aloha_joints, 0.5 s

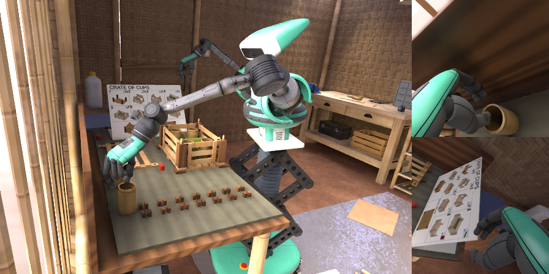R joints 100 102 -58 118 95 -85 18, 388 -423 334, 0 0 -100, 100 1 0, 24, tips 15 27 124, 24 67 125, 6 66 126, -10 40 66, -21 39 60. L joints -46 132 25 76 88 -39 62, 630 466 124, 1 1 -100, -85 -52 -1, 24, tips 15 -27 124, 23 -66 125, 6 -66 126, -10 -40 66, -21 -39 59. Torso joints 241. Base. Camera 507 1180 512, -15 -93 -32, -99 14 8
[-0.805, 2.300, 0.439, 1.333, 1.528, -0.685, 1.078, 0.25, 0.015, -0.027, 0.124, 0.023, -0.066, 0.125, 0.006, -0.066, 0.126, -0.010, -0.040, 0.066, -0.021, -0.039, 0.059, 1.744, 1.774, -1.021, 2.060, 1.657, -1.480, 0.310, 0.25, 0.015, 0.027, 0.124, 0.024, 0.067, 0.125, 0.006, 0.066, 0.126, -0.010, 0.040, 0.066, -0.021, 0.039, 0.060, 0.241, 0.000, 0.000, 0.000]

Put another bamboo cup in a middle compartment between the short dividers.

[-0.824, 2.305, 0.438, 1.330, 1.519, -0.670, 1.095, 0.25, 0.015, -0.027, 0.124, 0.023, -0.067, 0.125, 0.006, -0.066, 0.126, -0.010, -0.040, 0.066, -0.021, -0.039, 0.059, 1.744, 1.774, -1.021, 2.060, 1.657, -1.479, 0.310, 0.25, 0.015, 0.027, 0.124, 0.024, 0.067, 0.125, 0.006, 0.066, 0.126, -0.010, 0.040, 0.066, -0.021, 0.040, 0.060, 0.241, 0.000, 0.000, 0.000]
